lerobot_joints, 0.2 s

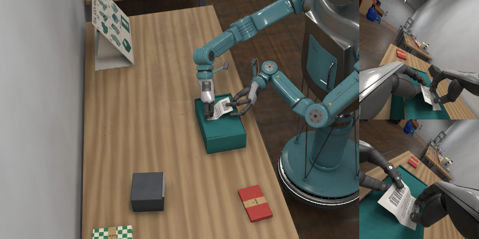R joints 80 6 -55 52 73 -69 -34, 639 0 877, 0 1 -100, 38 93 1, 22, tips 16 29 123, 21 65 124, 4 67 124. L joints 46 -2 -69 93 -46 -106 163, 557 9 897, 95 -19 -24, -17 -98 9, 10, tips 12 -54 120, 27 -60 127, 6 -98 126. Torso joints 233. Base. Camera 1107 1191 2119, -19 -68 -71, -94 34 -7
{"right_j1.pos": 79.9, "right_j2.pos": 5.9, "right_j3.pos": -54.7, "right_j4.pos": 52.0, "right_j5.pos": 73.0, "right_j6.pos": -68.7, "right_j7.pos": -34.1, "right_grip.pos": 23, "right_thumb_x.pos": 15.6, "right_thumb_y.pos": 28.8, "right_thumb_z.pos": 123.0, "right_index_x.pos": 21.1, "right_index_y.pos": 65.1, "right_index_z.pos": 124.5, "right_middle_x.pos": 4.1, "right_middle_y.pos": 67.4, "right_middle_z.pos": 124.2, "left_j1.pos": 45.6, "left_j2.pos": -1.9, "left_j3.pos": -69.5, "left_j4.pos": 92.9, "left_j5.pos": -46.1, "left_j6.pos": -105.8, "left_j7.pos": 163.4, "left_grip.pos": 11, "left_thumb_x.pos": 11.6, "left_thumb_y.pos": -53.5, "left_thumb_z.pos": 119.7, "left_index_x.pos": 26.8, "left_index_y.pos": -60.0, "left_index_z.pos": 127.3, "left_middle_x.pos": 6.4, "left_middle_y.pos": -97.7, "left_middle_z.pos": 126.1, "t1.pos": 233.2, "forward.pos": 0.0, "left.pos": 0.0, "turn_left.pos": 0.0}

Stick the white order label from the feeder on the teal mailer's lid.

{"right_j1.pos": 79.6, "right_j2.pos": 5.7, "right_j3.pos": -54.9, "right_j4.pos": 51.3, "right_j5.pos": 72.9, "right_j6.pos": -68.6, "right_j7.pos": -34.5, "right_grip.pos": 30, "right_thumb_x.pos": 14.9, "right_thumb_y.pos": 25.5, "right_thumb_z.pos": 123.7, "right_index_x.pos": 21.0, "right_index_y.pos": 68.5, "right_index_z.pos": 125.2, "right_middle_x.pos": 4.1, "right_middle_y.pos": 69.4, "right_middle_z.pos": 125.0, "left_j1.pos": 45.7, "left_j2.pos": -1.9, "left_j3.pos": -69.4, "left_j4.pos": 92.9, "left_j5.pos": -45.9, "left_j6.pos": -105.6, "left_j7.pos": 163.4, "left_grip.pos": 15, "left_thumb_x.pos": 13.3, "left_thumb_y.pos": -52.9, "left_thumb_z.pos": 119.9, "left_index_x.pos": 31.8, "left_index_y.pos": -69.0, "left_index_z.pos": 128.3, "left_middle_x.pos": 6.4, "left_middle_y.pos": -97.8, "left_middle_z.pos": 126.0, "t1.pos": 232.9, "forward.pos": 0.1, "left.pos": 0.1, "turn_left.pos": 0.0}
